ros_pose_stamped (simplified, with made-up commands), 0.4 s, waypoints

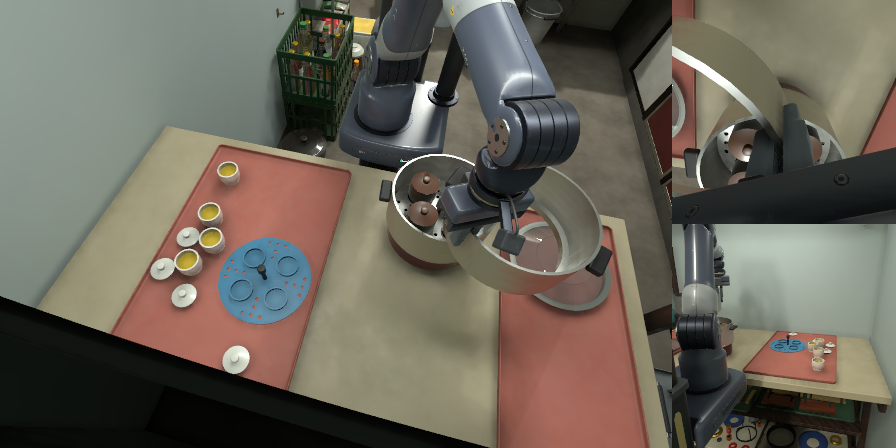R 518 190 247, 0 -2 -100, 47 -88 2, 4. Base. Camera 835 60 738, -50 -12 -86, -25 97 1
pose: {position: {x: 0.5183, y: 0.1897, z: 0.2469}, orientation: {x: 0.970, y: 0.244, z: 0.000, w: 0.008}}
gripper: {position: 0.0035}
base: {forward: 0.0000, left: 0.0000, turn_left: 0.000}

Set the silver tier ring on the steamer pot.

pose: {position: {x: 0.4883, y: 0.1458, z: 0.2480}, orientation: {x: 0.923, y: 0.385, z: -0.003, w: 0.003}}
gripper: {position: 0.0000}
base: {forward: -0.0001, left: 0.0000, turn_left: 0.000}
